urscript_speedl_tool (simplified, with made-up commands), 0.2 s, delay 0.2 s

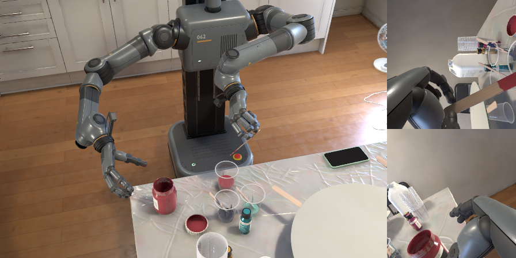R -195 904 792, 85 45 -27, -30 0 -95, 96, tips 17 -10 123, 29 103 125, 6 103 125, -18 103 121. L 169 802 863, 68 52 -51, 41 31 86, 5, tips 17 -30 108, 25 -58 109, 6 -44 66, -13 -42 58. Camera 1018, -1 67 74, 100 2 0

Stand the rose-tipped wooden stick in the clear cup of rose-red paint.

right: speedl(in_tool([0.000, 0.000, 0.000, 0.00, 0.00, 0.00]), a=5)
right: rq_move(0)
right: set_thumb([0.000, 0.000, 0.000])
right: set_index([0.000, 0.000, 0.000])
right: set_middle([0.000, 0.000, 0.000])
right: set_ring([0.000, 0.000, 0.000])
left: speedl(in_tool([0.001, -0.061, -0.025, 0.12, -0.26, 0.04]), a=5)
left: rq_move(255)
left: set_thumb([0.000, 0.000, 0.000])
left: set_index([0.000, 0.000, 0.000])
left: set_middle([0.000, 0.000, 0.000])
left: set_ring([0.000, 0.000, 0.000])
